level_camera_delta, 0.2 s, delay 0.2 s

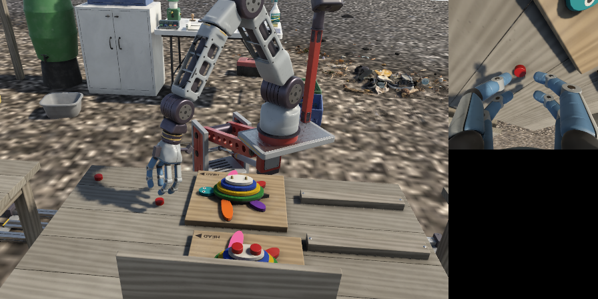R -185 688 978, -22 95 -22, 67 -2 -74, 36, tips 18 -27 146, 18 25 147, -18 26 146, -18 -27 147. Camera 752, 1 49 87, 100 -2 0

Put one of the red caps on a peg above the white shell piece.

R490504499501496501502t500499500i500501500m500501500r500500500
